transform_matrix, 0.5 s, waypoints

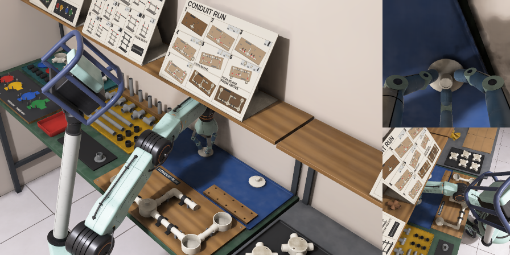R 542 366 33, 0 0 -100, 80 -60 0, 27, tips 0 -22 146, 19 11 147, -19 11 147. Base. Camera -88 -1115 1294, 29 76 -58, 93 -36 0
matrix: 0.599 0.801 0.000 0.542 0.801 -0.599 0.002 0.366 0.002 -0.002 -1.000 0.033; gripper: 0.027; thumb: 0.000 -0.022 0.146; index: 0.019 0.011 0.147; middle: -0.019 0.011 0.147
base: 0.000 0.000 0.000

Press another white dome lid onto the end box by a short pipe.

matrix: 0.599 0.801 0.000 0.542 0.801 -0.599 0.003 0.366 0.002 -0.002 -1.000 0.034; gripper: 0.018; thumb: 0.000 -0.017 0.146; index: 0.015 0.008 0.147; middle: -0.015 0.008 0.147
